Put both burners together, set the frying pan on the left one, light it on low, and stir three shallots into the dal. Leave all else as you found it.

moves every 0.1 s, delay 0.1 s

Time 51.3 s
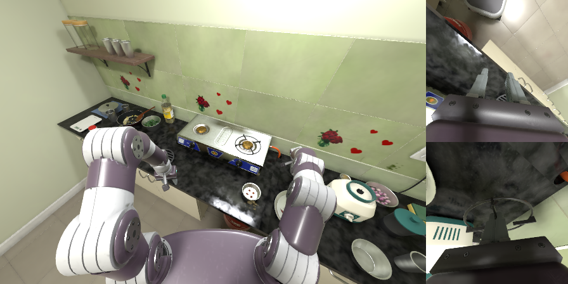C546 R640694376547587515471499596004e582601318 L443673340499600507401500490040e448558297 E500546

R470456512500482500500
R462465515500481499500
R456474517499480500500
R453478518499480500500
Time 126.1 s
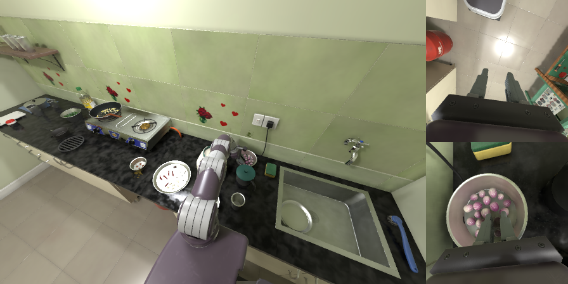C546 R556715403555582487469506405019e509627358 L374669215493600502474500403039e415554205 E431546

hold
hold
hold
hold
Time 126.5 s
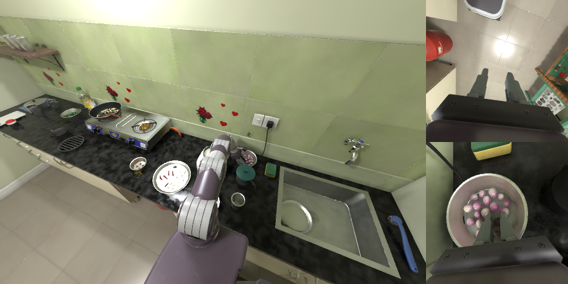C546 R556715403555582487469506405019e509627358 L374669215493600502474500403039e415554205 E431546

hold
hold
hold
hold
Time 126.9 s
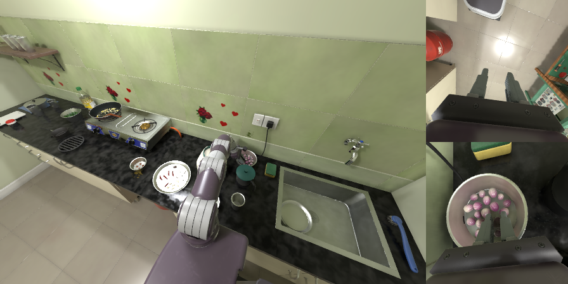C546 R556715403555582487469506405019e509627358 L374669215493600502474500403039e415554205 E431546

hold
hold
R501498499
R501490499
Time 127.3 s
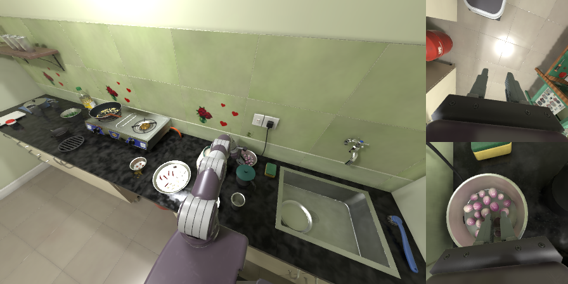C546 R556715403555582487469506405019e509626358 L374669215493600502474500403039e415554205 E431546

R501477500
R500467499
R499467497
R499474497500500500500
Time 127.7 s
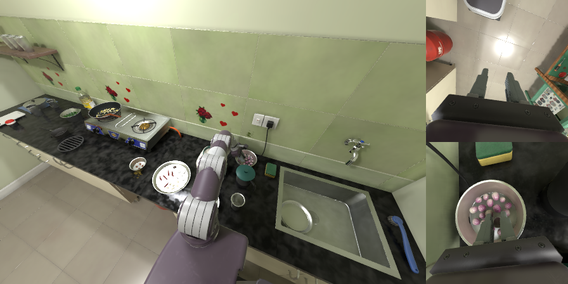C546 R556706403555583488470506405019e509614357 L374669215493600502474500404039e415554204 E431546

R500486499
hold
R500499499
hold
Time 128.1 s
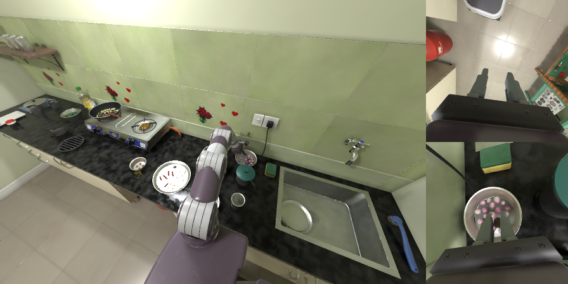C546 R556701403555583488470506405019e509611357 L374669215493600502474500403039e415554204 E431546

R500496498
R497487500503501501500
R494474502507501502500
R489461504510502504500
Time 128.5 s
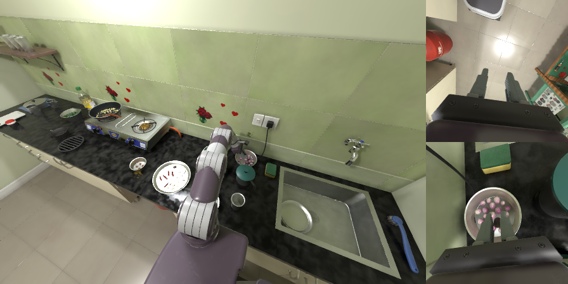C546 R555698403554584490469509405019e508604356 L374669215493600502474500403039e415554204 E431546

R485452504512502505500
R478450507513501506500
R471453509513500507500
R463460512512499507500
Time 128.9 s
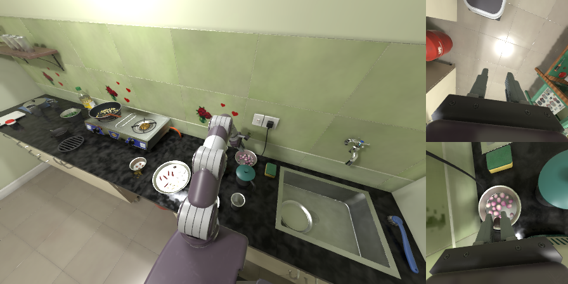C546 R548679406548588505467523409019e505583350 L374669215493600502474500403039e415554204 E431546

R457466514510497507500
R452472515509495507500
R450476515508494507500
R448480515508493507500
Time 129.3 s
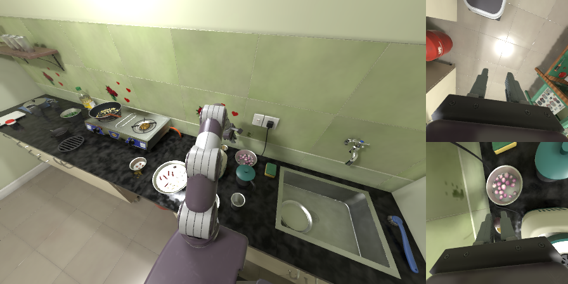C546 R530666413539590520469534411019e497572345 L374669215493600502474500403039e415554204 E431546

R446483515507493508500
R445487515506492508500
R445489517506492508500
R444493516506492508500
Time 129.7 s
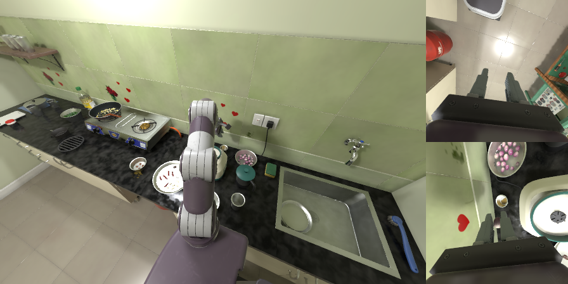C546 R508660420528590532474539412019e489568343 L374669215493600502474500403039e415554204 E431546

R444495516505492509500
R444495515505492509500
R443495515505493509500
R443495515504493509497
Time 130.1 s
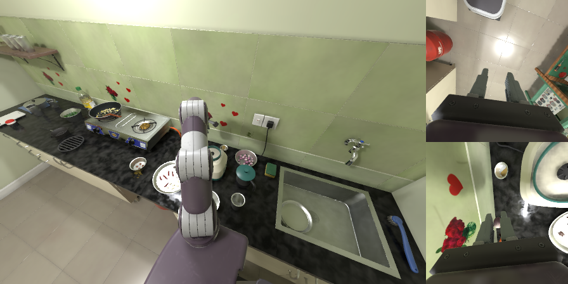C546 R485658427514590541479543412019e481569343 L374669215493600502474500403039e415554204 E431546

R443495515503493509500
R444495515503493509500
R444496515503493509500
R445495514503494509500
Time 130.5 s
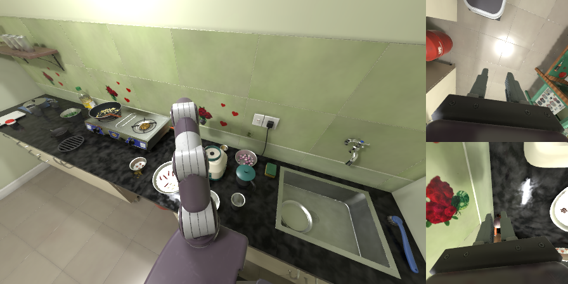C546 R462656433500589545482545412019e474574346 L374669215493600502474500403039e415554204 E431546

R447495513503494509500
R457496510502495508500
R470496507501497506500
R484497503
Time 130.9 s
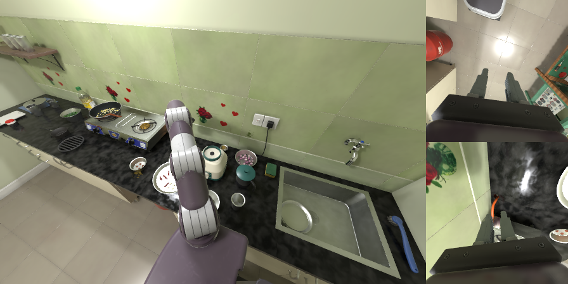C546 R443655439488587547483545412019e468580349 L374669215493600502474500403039e415554204 E431546

hold
hold
hold
hold
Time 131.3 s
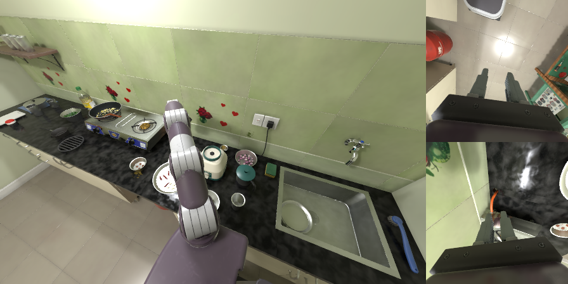C546 R440655440486587547483545412019e467581349 L374669215493600502474500403039e415554204 E431546

hold
hold
hold
B501500500
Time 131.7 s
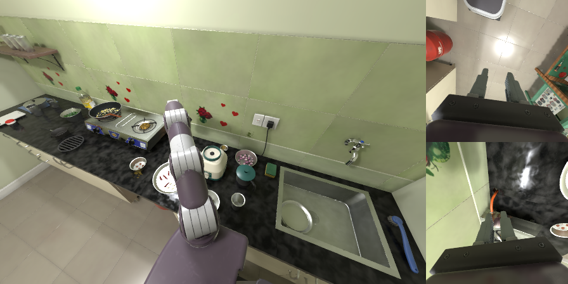C546 R440655440486587547483545412019e467581349 L374669215493600502474500403039e415554204 E431546

B505500500
B511500500
B517500500
B522500499
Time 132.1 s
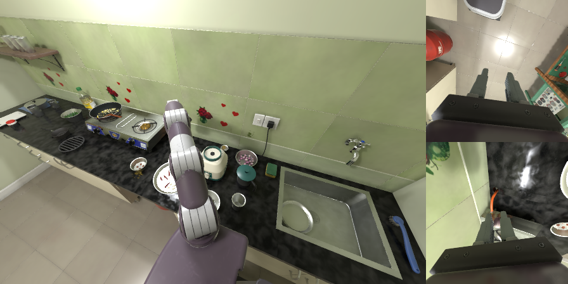C546 R440655440485587547482545412019e465581350 L374669215493600502474500403039e413554205 E431546

B528500499
R500499499 B534499499
B539499500
B543499499
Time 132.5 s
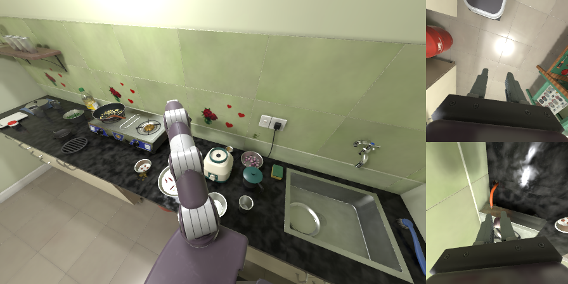C546 R440655440485587547483545412019e465581350 L374669215493600502474500403039e413554205 E431546

B548500499
B553500499
B556500499
B560499499
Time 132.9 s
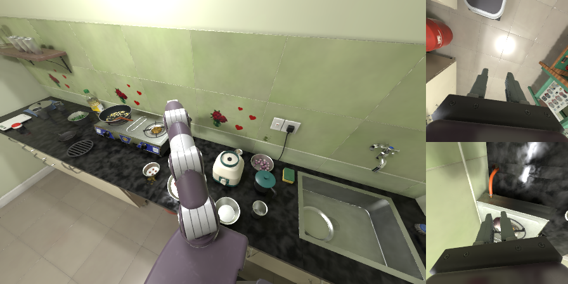C546 R440655440485587547483545412019e464581350 L374669215493600502474500403039e412554206 E431546

B563499499
B566499499
B568499499
B570499498
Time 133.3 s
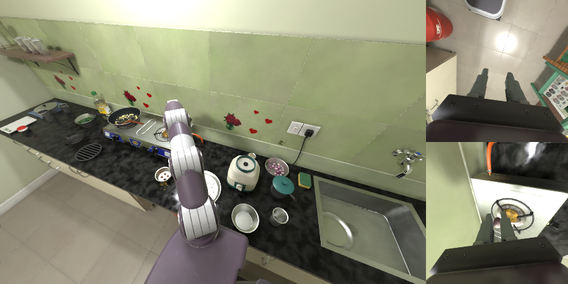C546 R440655440486587547483545412019e464581351 L374669215493600502474500403039e411554206 E431546

B571499498
B571499499
B572500499
B572500499
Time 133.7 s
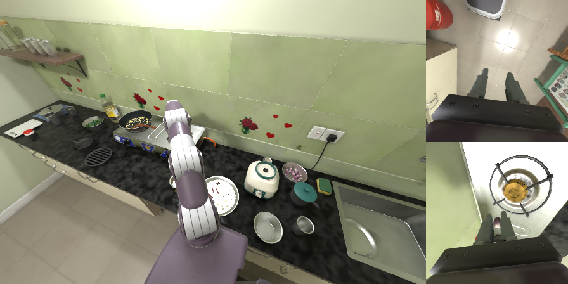C546 R440655440486587547483545412019e464581350 L374669215493600502474500403039e412554206 E431546

B571499498
B570499499
B569499499
B567499499
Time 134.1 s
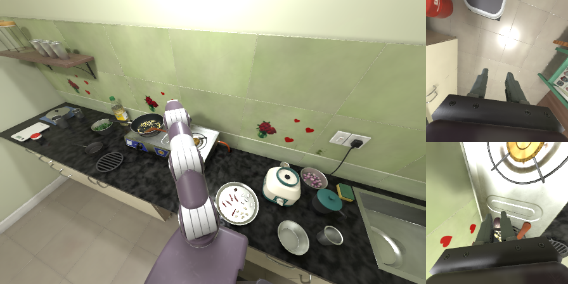C546 R440655440486587547483545412019e464581350 L374669215493600502474500403039e412554205 E431546

B564499498
B561500499
B557500499
B553499499
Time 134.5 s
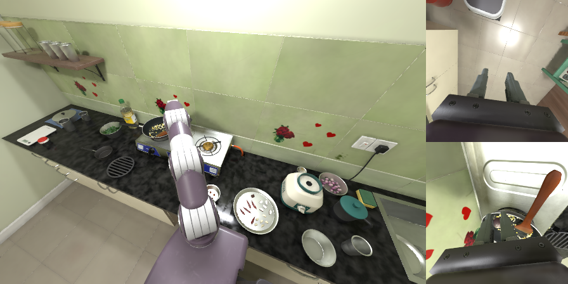C546 R441655439486587547483545412019e465581350 L375669215493600502474500403039e413554205 E431546

B549499499
B545499499
B540500499
B535500499
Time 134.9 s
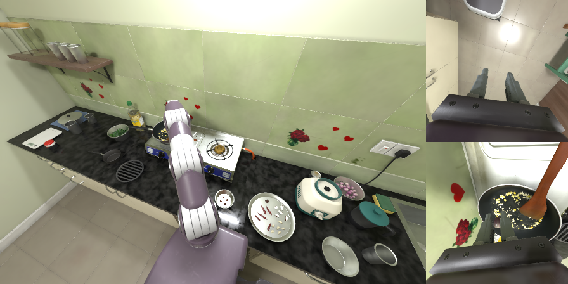C546 R441655439486587547483545412019e466581349 L375669215493600502474500403039e414554204 E431546

B530500500
B525500500
B519500500
B513499499
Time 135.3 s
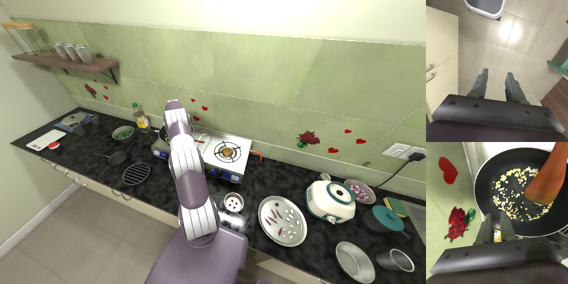C546 R441655439486587547483545412019e468581349 L375669215493600502474500403039e415554204 E431546

B507499500
hold
hold
hold
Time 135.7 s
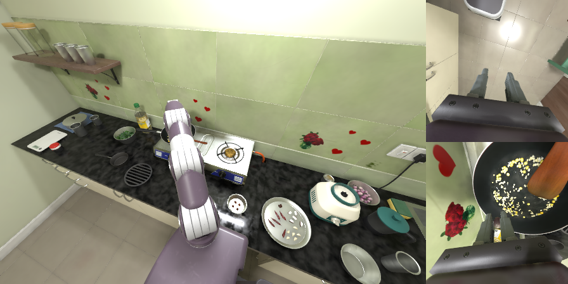C546 R441655439486587547483545412019e468581349 L375669215493600502474500404039e416554204 E431546

hold
hold
hold
hold
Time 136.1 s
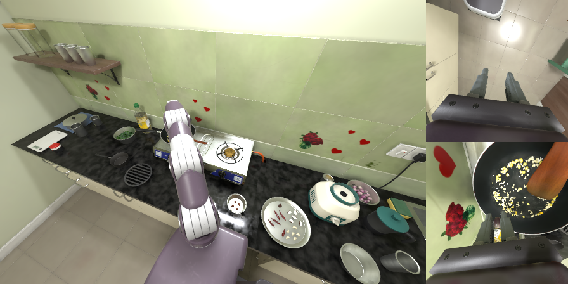C546 R440655440486587547483545412019e467581349 L374669215493600502474500403039e415554204 E431546

hold
R500507498500499500500
R499517498499499500500
R498526499498498500500
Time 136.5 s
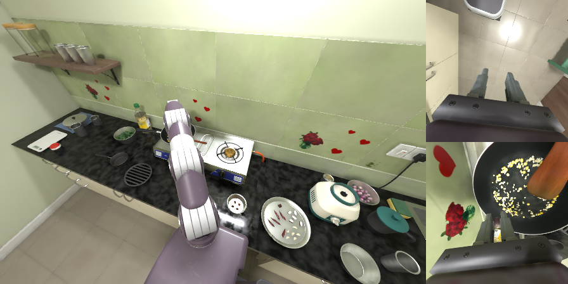C546 R440657440485587547483545412019e467583350 L374669215493600502474500403039e415554204 E431546

R497529499498498499500
R498527499
R499521499500499500500
R500515500
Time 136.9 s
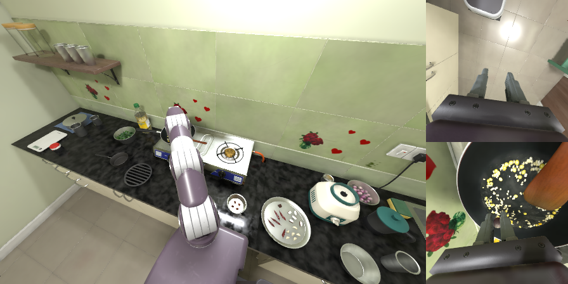C546 R439669439485588544485542411019e466590352 L374669215493600502474500404039e415554204 E431546

R500512499500500500509
R500507499
hold
hold
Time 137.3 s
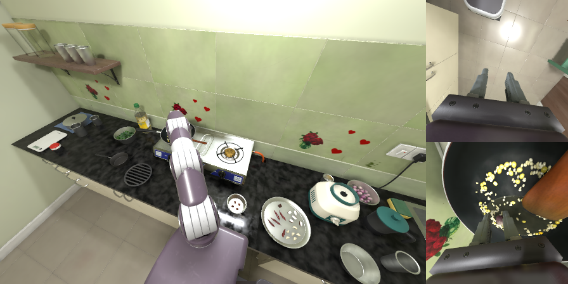C546 R439674440485588544486542410028e466593353 L374669215493600502474500403039e415554204 E431546

hold
R501498499
hold
hold
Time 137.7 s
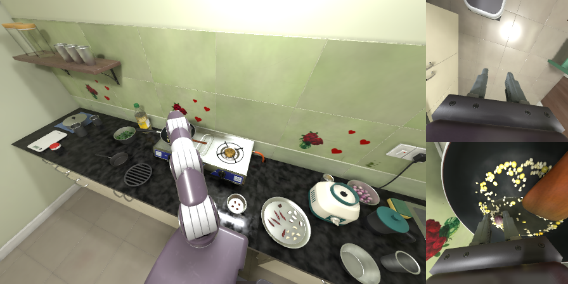C546 R439674440485588544486542411028e466593354 L374669215493600502474500403039e415554204 E431546

hold
hold
hold
hold
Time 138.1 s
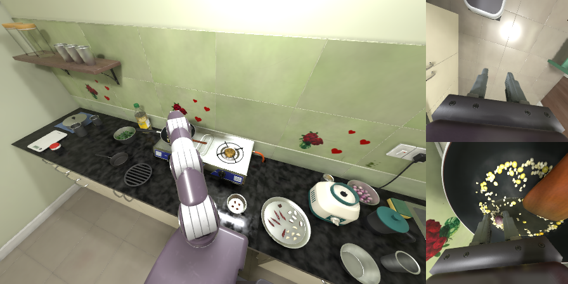C546 R439674440485588544486542411028e466593353 L374669215493600502474500403039e415554204 E431546

hold
hold
hold
hold
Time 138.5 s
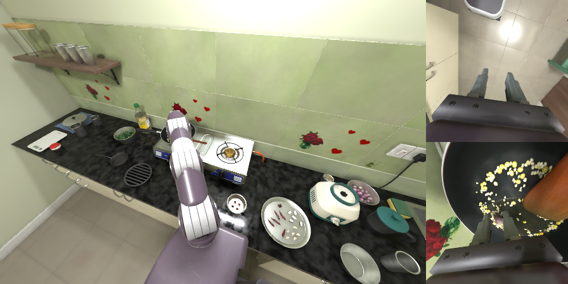C546 R439674440485588544486542411028e466593353 L374669215493600502474500403039e415554204 E431546

hold
R503486498500499500500
R506473496500498499500
R512461494499497498500
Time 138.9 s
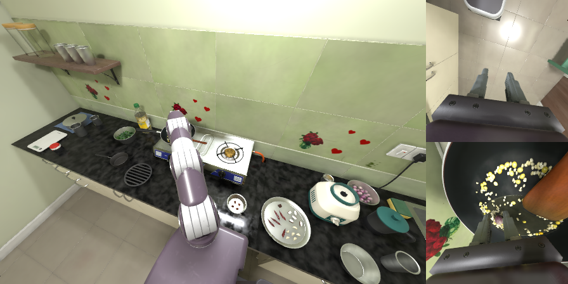C546 R439670440485588544487543411028e467590352 L374669215493600502474500403039e415554204 E431546

R519458491498497498500
R532465488498498498500
R543477485498499497500
R550489483497501497500
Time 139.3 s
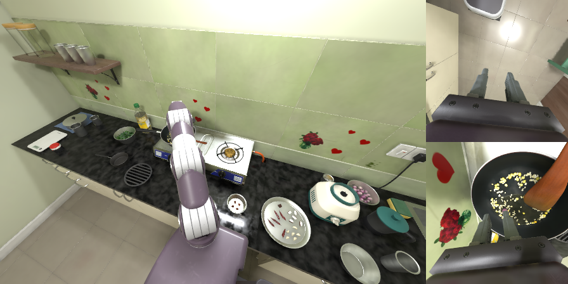C546 R449656436486590542491541409028e473577348 L374669215493600502474500403039e415554204 E431546

R552496482497502497500
R553499481498502498500
R554500481498502498500
R554500481497503498500
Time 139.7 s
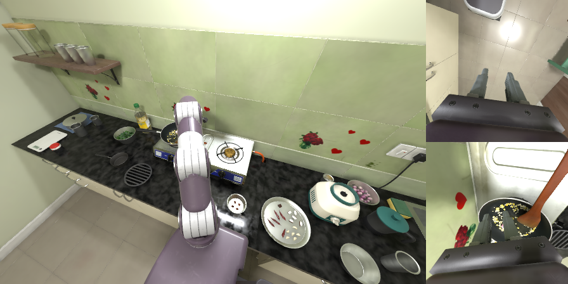C546 R470654429489591540490539409028e483569344 L374669215493600502474500403039e415554204 E431546

R553500481497503497500
R553502481498504497500
R553503481498504498500
R553505481497504499500
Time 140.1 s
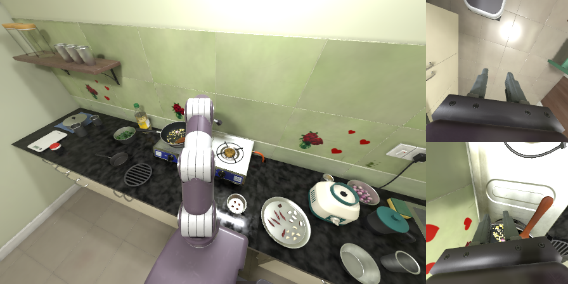C546 R492655422494592538487537408028e493565340 L374669215493600502474500403039e415554204 E431546

R553506482497504498500
R553509482497504498500
R552510482497503498500
R551511481497503499500
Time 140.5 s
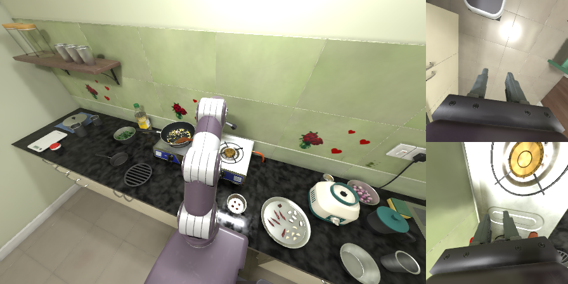C546 R513658415497594535483534407028e502565338 L374669215493600502474500403039e415554204 E431546

R551512482498504499500
R551512482498504499500
R551513482498503499500
R549513483498503499500
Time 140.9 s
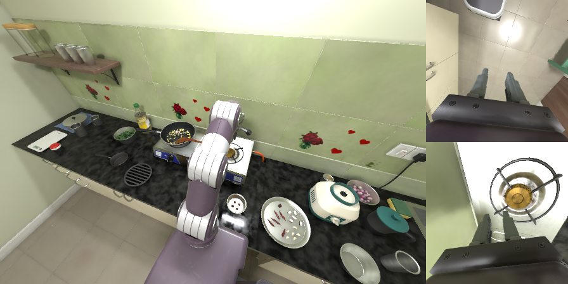C546 R534663408499595532479531407028e513568337 L374669215493600502474500403039e415554204 E431546

R546512484498503499500
R537509486498502499500
R526506490499502499500
R513503494
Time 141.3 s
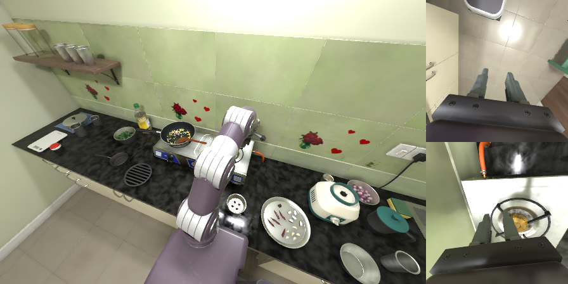C546 R551668402500596529476528407028e521573336 L374669215493600502474500403039e414554204 E431546

R504500497
hold
hold
hold
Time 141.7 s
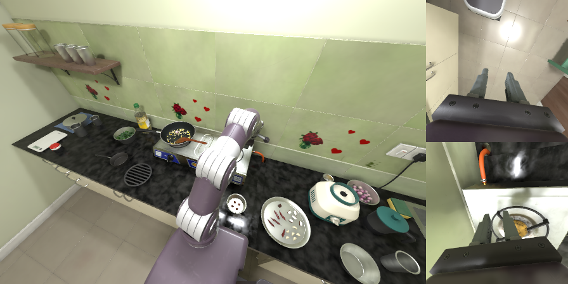C546 R553669401501596529475528407028e522573336 L374669215493600502474500403039e415554204 E431546

hold
R500499500
R499499500
hold
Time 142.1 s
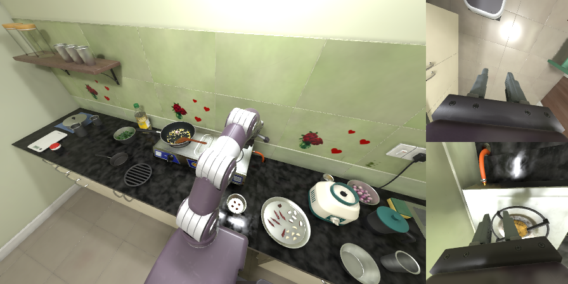C546 R553669401501596529475528407028e522573336 L374669215493600502474500403039e415554204 E431546

hold
hold
B499500500
B494500500
